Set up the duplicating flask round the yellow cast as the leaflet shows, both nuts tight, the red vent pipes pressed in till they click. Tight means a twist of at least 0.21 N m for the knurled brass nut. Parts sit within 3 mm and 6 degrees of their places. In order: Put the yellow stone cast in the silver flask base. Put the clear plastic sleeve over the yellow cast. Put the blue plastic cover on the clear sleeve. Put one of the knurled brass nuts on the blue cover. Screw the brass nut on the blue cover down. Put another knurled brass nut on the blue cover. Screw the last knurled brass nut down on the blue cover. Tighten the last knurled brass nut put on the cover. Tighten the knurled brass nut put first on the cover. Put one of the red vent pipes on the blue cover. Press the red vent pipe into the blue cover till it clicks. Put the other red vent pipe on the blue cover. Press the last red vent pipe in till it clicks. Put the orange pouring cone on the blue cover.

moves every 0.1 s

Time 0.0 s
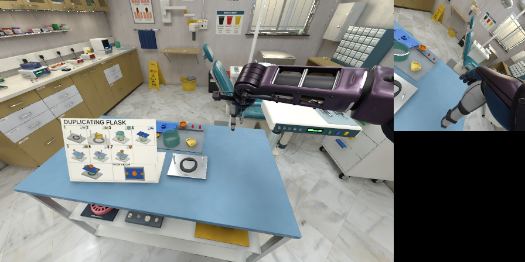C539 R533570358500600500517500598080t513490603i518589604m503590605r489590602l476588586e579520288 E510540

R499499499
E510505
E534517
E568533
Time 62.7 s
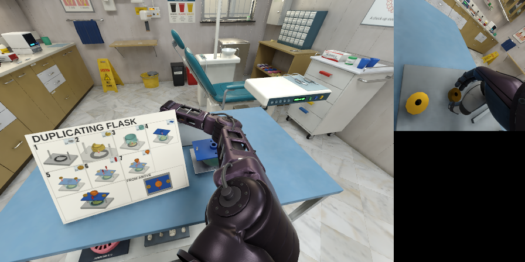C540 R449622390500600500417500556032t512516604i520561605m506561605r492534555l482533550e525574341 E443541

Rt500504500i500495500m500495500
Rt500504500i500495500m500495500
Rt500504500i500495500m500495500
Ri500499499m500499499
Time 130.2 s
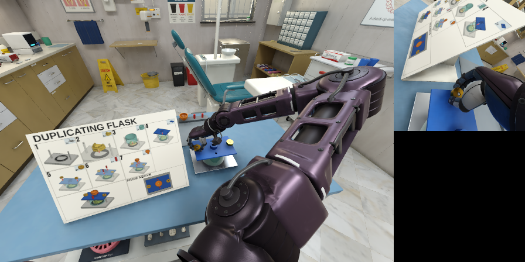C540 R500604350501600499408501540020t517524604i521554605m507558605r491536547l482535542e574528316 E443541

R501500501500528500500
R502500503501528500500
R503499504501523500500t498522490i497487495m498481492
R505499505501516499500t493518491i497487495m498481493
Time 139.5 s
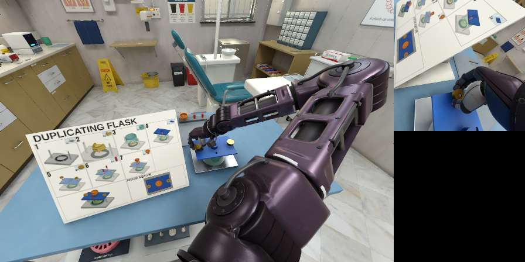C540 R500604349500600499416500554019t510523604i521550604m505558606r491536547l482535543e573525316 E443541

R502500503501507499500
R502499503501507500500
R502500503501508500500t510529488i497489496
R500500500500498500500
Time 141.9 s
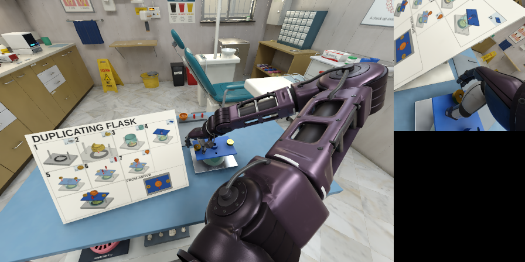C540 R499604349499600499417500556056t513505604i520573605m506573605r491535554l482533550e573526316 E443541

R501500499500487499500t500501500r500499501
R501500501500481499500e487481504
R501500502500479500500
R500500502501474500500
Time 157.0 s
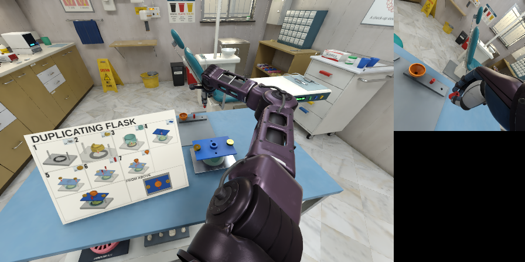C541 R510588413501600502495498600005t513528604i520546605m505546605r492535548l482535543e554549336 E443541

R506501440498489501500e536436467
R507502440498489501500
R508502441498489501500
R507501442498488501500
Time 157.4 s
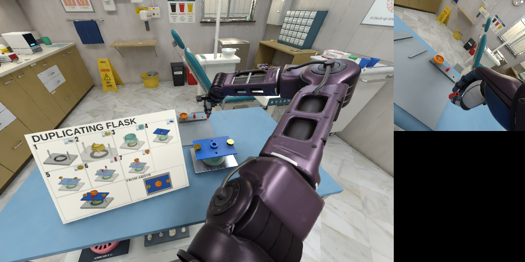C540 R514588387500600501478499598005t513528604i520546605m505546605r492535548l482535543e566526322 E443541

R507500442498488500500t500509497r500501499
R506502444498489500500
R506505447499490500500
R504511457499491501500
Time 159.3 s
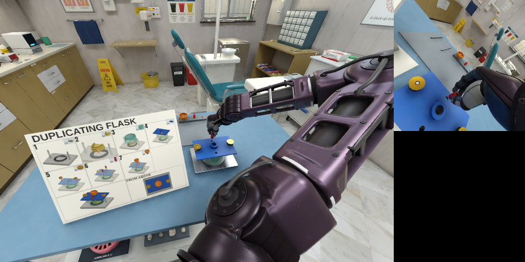C540 R517595362500600500461500592005t512528604i520546605m505546605r492536547l482535543e576519308 E443541

hold
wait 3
R498501499
R498503499
R498504499
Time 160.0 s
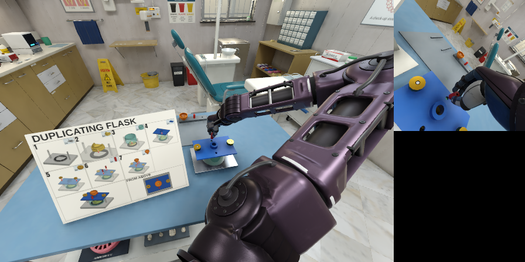C540 R516596362500600500461500592005t512528604i520546605m505546605r492536547l482535543e576520308 E443541

R499505500
R499505500
R499505500
R498505499
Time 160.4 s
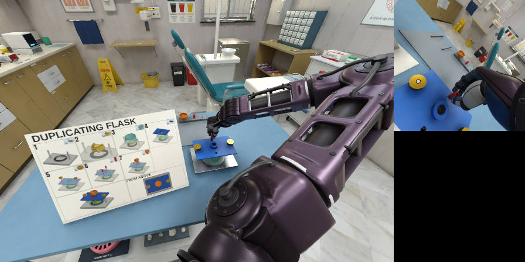C540 R516598362500600500461500592005t512528604i520546605m505546605r492536547l482535543e576521309 E443541

R499505499
R499505499
R499505500
hold
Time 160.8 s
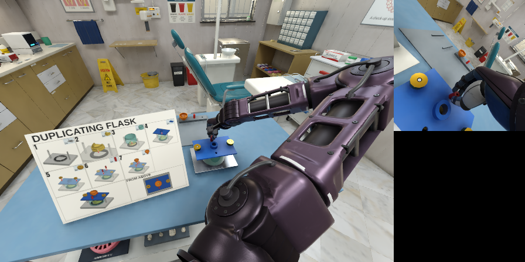C540 R516600362500600500461500592005t512528604i520546605m505546605r492536547l482535543e576522310 E443541

R499502499
R499500499
hold
hold
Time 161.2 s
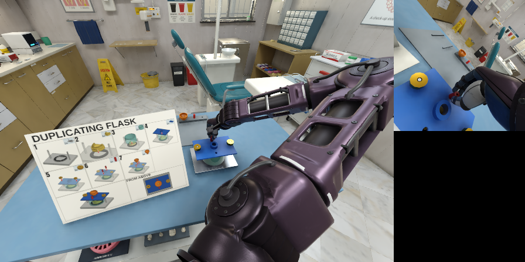C540 R516600362500600500461500592005t512528604i520546605m505546605r492536547l482535543e576523310 E443541

Rt500507498i499496498m500497498
Rt500502500i500499500m500499500
Rt500499500i500501500m500501500
Rt500497500i500503500m500503500
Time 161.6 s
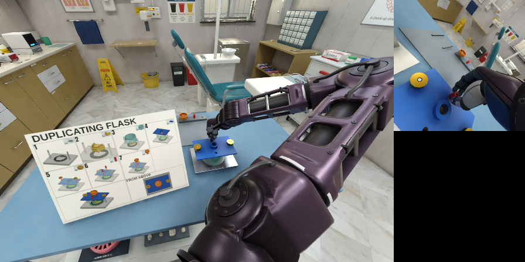C540 R516600362500600500461500592008t512527604i520547606m505547605r492536547l482535543e576523310 E443541

Rt500496500i500504500m500504500
Rm500503500
Rt501500500i500504500m500504500r500500501l500500501
Rr500498503l500499503
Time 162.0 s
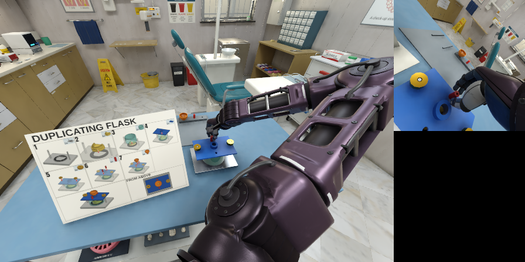C540 R516600362500600500461500592015t512524604i520552605m505552605r492536548l481535543e576523310 E443541

R499499499r500497504l501498505
R499497499i500501500r500499504l500499503
R499495500r500500503
R498491502r500500502l500500501
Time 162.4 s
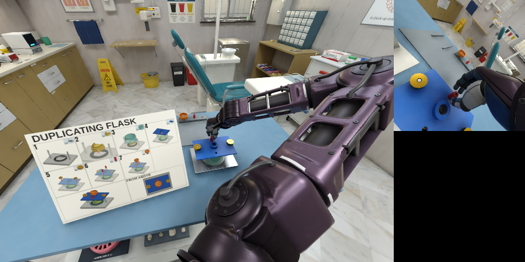C540 R516599363500600500461500592015t513525604i520553605m505553605r492534552l481533547e576522310 E443541

R497489505r500500502
R496493507
R495500509r500500502l500500501
R496505507l500500501
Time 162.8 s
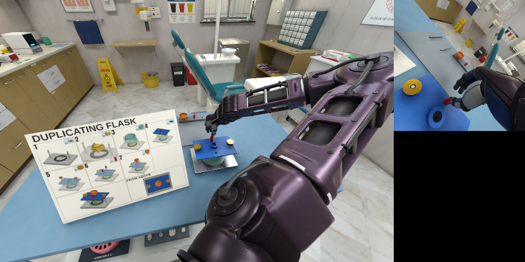C540 R515597366500600500461500592015t513525604i520553605m505553605r492534554l482533548e574521311 E443541

R498506503l500500501
R499507499r500500501l501500502
R499508499
R499511500t499499501
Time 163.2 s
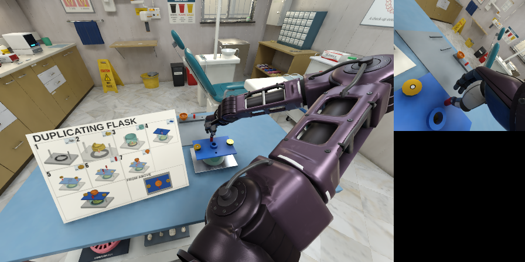C540 R515598366500600500461500592015t513526604i520553605m505553605r492534555l482533550e574522313 E443541

R499512501
hold
hold
R500512502t500497501
Rt500497502
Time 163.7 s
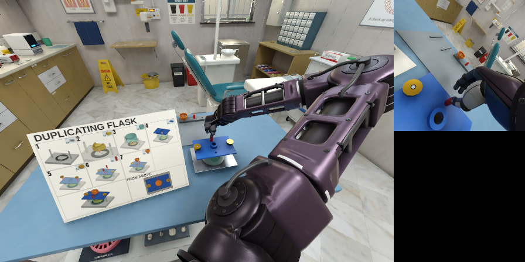C540 R515598367500600500461500592014t512527604i520553605m505553605r492534556l482533550e574523314 E443541

Rt500496502
R500505502t500485502i500510500m500511500
R500493502t501482501
R497485511t500480501
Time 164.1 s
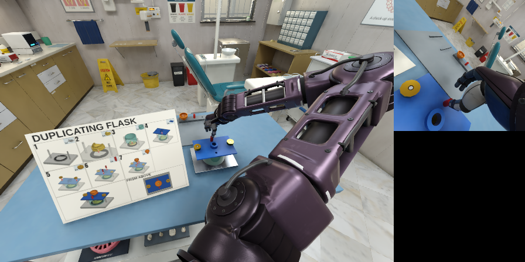C541 R515596366500600499461501592034t513515605i520562605m505562605r492534556l482533550e574521312 E443541

R491482526501502500500t500488499
R485489541501504500500t500501499
R481499552500506500500t500506499
R480504557500506500500t500506500
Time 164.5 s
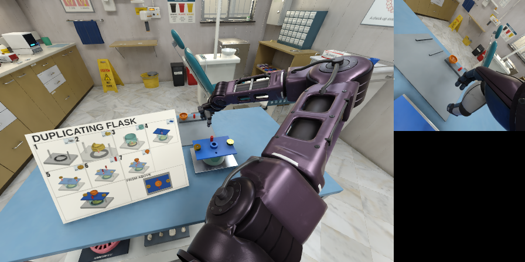C540 R510593383500600499467501594038t513513604i520563605m505564605r492534556l482533550e568525320 E443541

R480504558501506500500
R481504557502506500500
R481504556502506500500
R482505557501506500500
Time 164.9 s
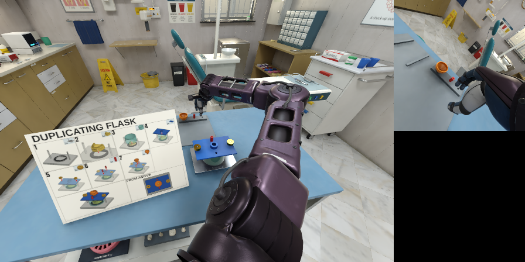C540 R503595403500600500473500596036t513515605i520563605m505564605r492534556l482533550e558543333 E443541

R482508557501506500500e443565527
R483516551501506500500
R484526540501504499500
R490533525501503499500
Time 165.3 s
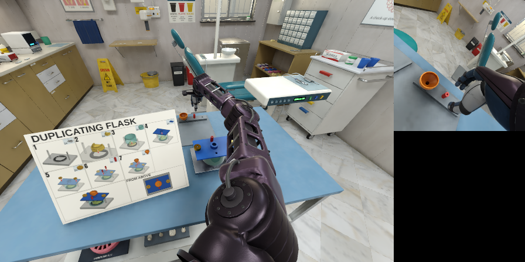C541 R497603424499600498480502598036t513515605i520563605m505564605r492534556l482533550e535563342 E443541

R495532513
R499522504
R501511500
hold
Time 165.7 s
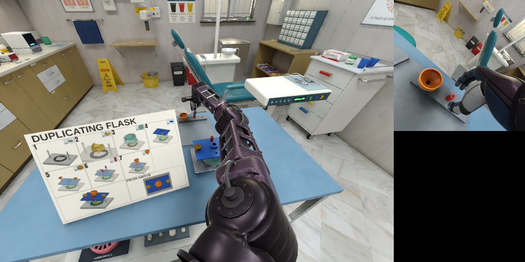C541 R496611426500600499481501598036t513515605i520563605m505564605r492534556l482533550e528567342 E443541

hold
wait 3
R501498498
hold
hold
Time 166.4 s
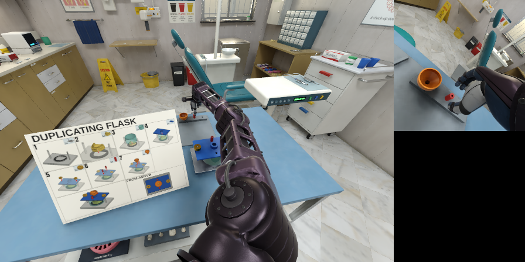C540 R496610426500600499481501598036t513515605i520563605m505564605r492534556l482533550e529567342 E443541

hold
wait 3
R499505498501500500500t500505500i500495500m500495500
R499510498
R499509499i500495500
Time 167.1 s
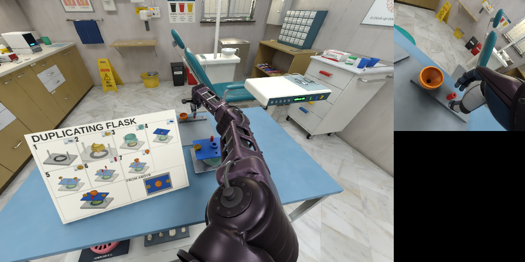C540 R496612426500600500481500598029t513518605i520560605m505561605r492534556l482533550e529568342 E443541

R500504499t500504500i500494500m500495500
R500504499t500504500i500495500m500495500
R500507498t500504500i500494500
R500506498t500505500i500494500m500495500
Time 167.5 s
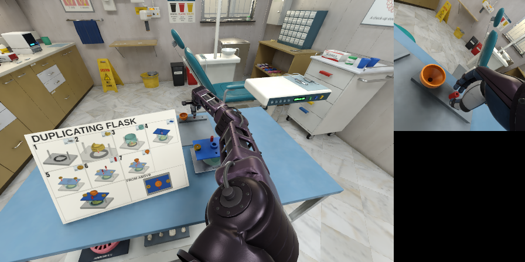C540 R496615426500600500481500598018t513523605i520553606m505555605r492534556l482533550e528569342 E443541

Rt500504500i500494500m500495500
R500499499t500505500i500494500m500495500
Rt500505500i500494500m500495500
Rt499505500i500494500m500495500
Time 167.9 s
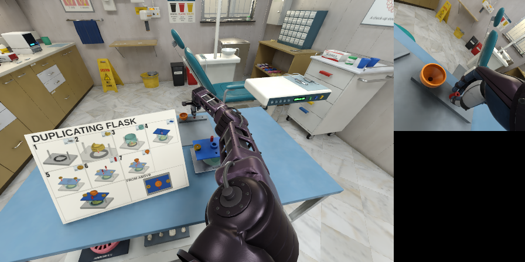C540 R496616427500600500481500598008t513527605i520547606m505550605r492534556l482533550e528569342 E443541

Rt499500500m500497500
Rt500505498i499497498m500498498
Rt501510496i498496497m500497497r500500498l500500498
Rt502515495m500496497
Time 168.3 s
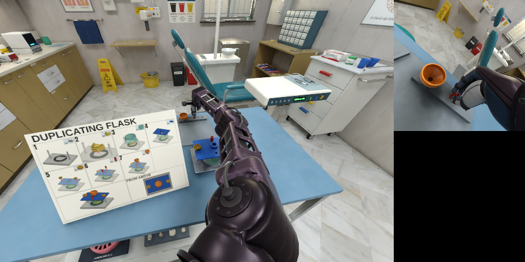C541 R496616427500600500481500598005t513529604i520544605m505549605r492534555l482533549e528569342 E443541

Rt501509497i499498499m500497499r500500497
Rt501507498i499497499m500496499l501500498
Ri499496499r500500498
Rr500500498l500500498
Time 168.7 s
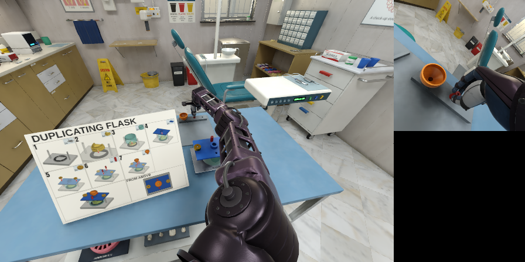C540 R496616427500600500481500598005t513530604i520545605m505549605r492534552l483533547e528569342 E443541

hold
Rr500500498l500500498
R500495498
R500487498m500495498r500500498l500501498
R500474498
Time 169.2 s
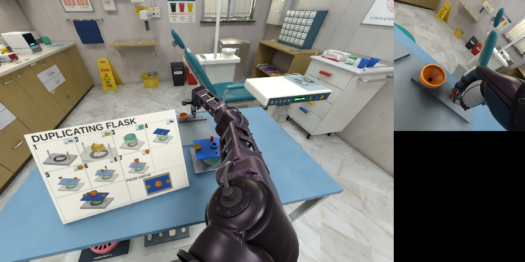C541 R496614426500600500481500598005t513530604i520545606m505549605r492534550l482533545e528569342 E443541

R500461499
R501452495t500506499r499501499
R502449489500498500500
R507456478500495500500t500507498
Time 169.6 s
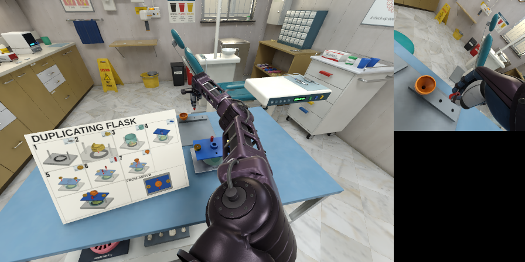C541 R496597425500600500481500598005t513529605i520545605m505549605r491535548l482534544e532563342 E443541

R512469463501490500500t501509497r500501499l500501500
R516483450501487500500t501510497l500501499
R516492442500485500500i499496498m500495497r500501499
R515497439498484500500r500501499e550432468
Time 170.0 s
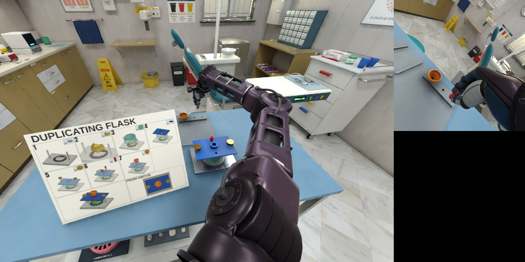C541 R501588409500600503466498594004t513530604i520545605m505549605r491535548l482535543e554547335 E443541

R515500439498485500500m500494497
R517501440498485500500
R518502440498485500500
R517501441498485501500
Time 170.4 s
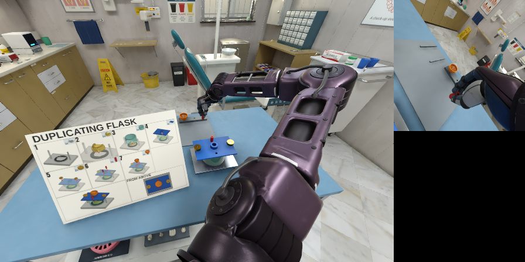C540 R507589388501600502449499586004t513530604i520545605m505549605r491536547l482535543e568527321 E443541

R516501441498485501500
R516501441499485500500
R516501441499485500500
R515502442499485500500
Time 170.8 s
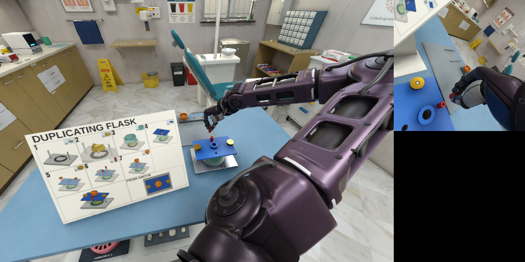C540 R515589362500600502431499573004t513530604i520545605m505549605r491536547l482535543e577518305 E443541

R514504445499486500500
R511510456499488500500
R506517474499493500500
R501518489
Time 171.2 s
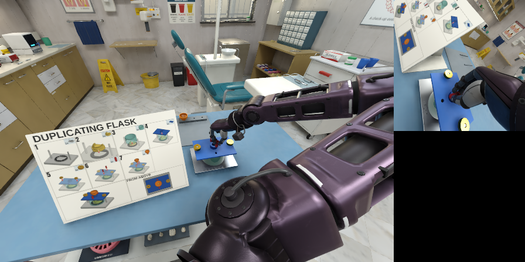C540 R520592346500600501421499561004t513530604i520545605m505549605r491536547l482535543e582518294 E443541

R499512497499499500500
hold
hold
hold
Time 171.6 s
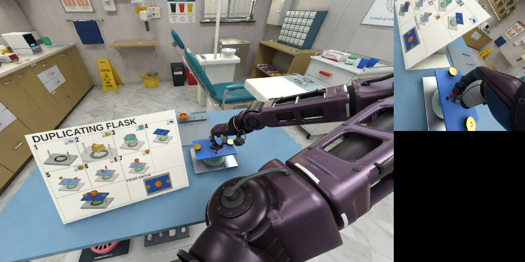C540 R520596345500600500420499561004t513530604i520545605m505549605r491536547l482535543e582518294 E443541

hold
hold
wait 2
R497500500
hold
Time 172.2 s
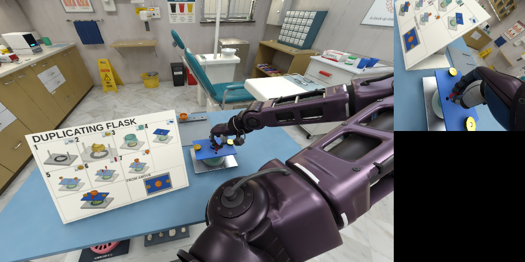C540 R520595345500600500420499561004t513530604i520545605m505549605r491536547l482535543e582518294 E443541

hold
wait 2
Ri499497499
hold
hold
